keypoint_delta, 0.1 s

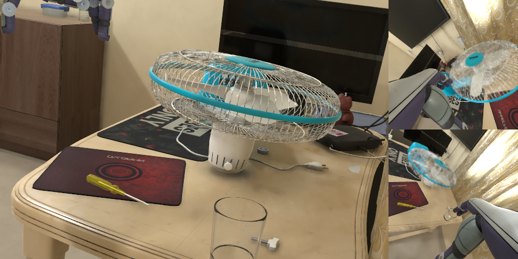R -166 71 616, 0 100 0, 92 0 40, 93, tips 15 -10 122, 24 103 119, 6 105 123, -9 32 79, -18 32 71. L -102 21 1080, 0 100 0, -92 0 -40, 93, tips 15 10 122, 21 -103 119, 4 -105 123, -13 -106 119, -28 -102 98. Camera 402, 3 29 96, 99 -12 0

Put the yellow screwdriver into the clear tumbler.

R510516508498499500496500504t500500500i500500500m499500500r500500499l501500500 L499500500
